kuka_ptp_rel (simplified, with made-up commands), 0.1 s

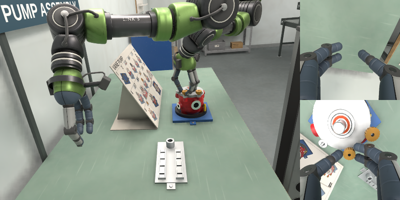R joints -59 11 81 -39 -91 -93, 373 139 977, -1 0 -100, -87 49 1, 21, tips 0 -22 144, 12 15 146, -12 16 146. L joints 31 32 63 -39 -84 -105, 559 586 1054, 0 0 -100, -27 96 0, 30, tips 0 24 145, 12 -23 147, -12 -23 146. Torso joints 842. Base. Camera 280 959 1319, 26 -87 -41, -97 -24 -9

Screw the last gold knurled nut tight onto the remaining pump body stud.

R: PTP_REL {A1 1.11, A2 -1.73, A3 2.10, A4 4.44, A5 6.88, A6 -11.82}
R: GRIP(19.4)
R: SET_thumb({thumb_x 0.0, thumb_y 2.2, thumb_z 0.1})
R: SET_index({index_x 0.0, index_y -2.8, index_z 0.0})
R: SET_middle({middle_x 0.0, middle_y -2.7, middle_z 0.1})
L: PTP_REL {A1 0.02, A2 0.07, A3 -0.15, A4 0.01, A5 0.06, A6 0.03}
